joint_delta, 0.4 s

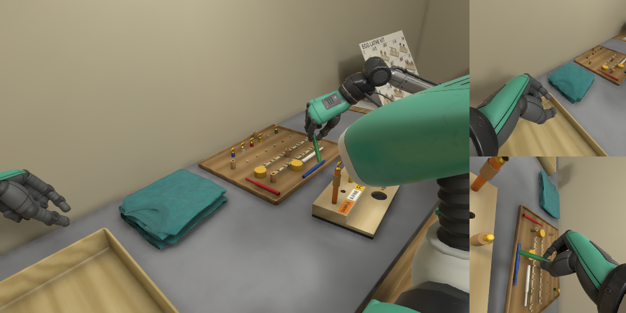R joints 127 82 -75 120 99 -70 -29, 538 -272 123, 39 -21 -89, 48 88 1, 0, tips 17 36 125, 16 57 126, 6 44 64, -10 43 57, -22 42 52. L joints 125 63 -71 64 121 -88 2, 615 343 191, -19 -54 -82, -94 35 -1, 11, tips 15 -28 125, 15 -65 125, 6 -44 74, -10 -40 66, -22 -39 60. Torso joints 73. Base. Camera 121 386 489, 66 -57 -48, -68 -73 -7

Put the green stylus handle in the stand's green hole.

R497656522584601563262500t501506498i500494498m500500504r500499503l501498503 L500500500501500500500499t500500500i500500501m500500500r500500500l500500500 B500500500
